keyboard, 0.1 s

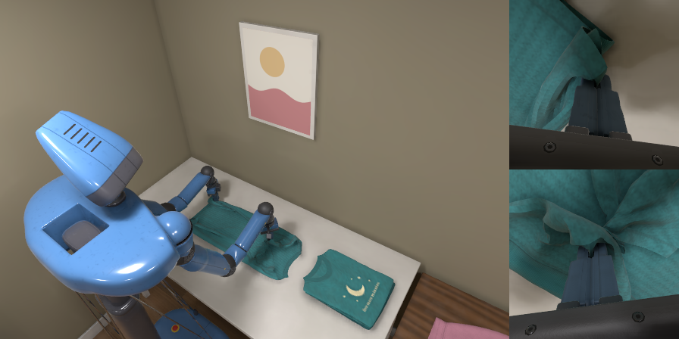R -32 1432 1165, 5 100 6, -97 6 -22, 3. L -344 1448 1496, 7 99 9, 12 -10 99, 4. Base. Camera 2286, -5 64 77, 100 8 0

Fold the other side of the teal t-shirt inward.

R> a1 f1 s1 q1 x3 L> a1 s1 e1 x4
